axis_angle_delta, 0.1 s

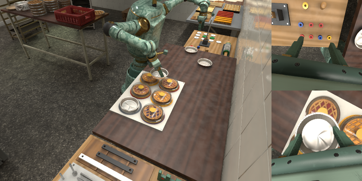R 383 -512 121, 34 28 -90, 66 -75 1, 83. L 474 333 139, 9 -1 -100, -17 -99 0, 68. Base. Camera 678 -1430 790, -35 67 -66, 89 46 0

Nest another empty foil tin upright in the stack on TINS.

right position: -2.0 -5.9 -0.3; rotation: -0.06 0.05 -1.00 7.9; gripper: 8.5
left position: 0.0 0.0 0.0
base: 0.0 0.0 0.0
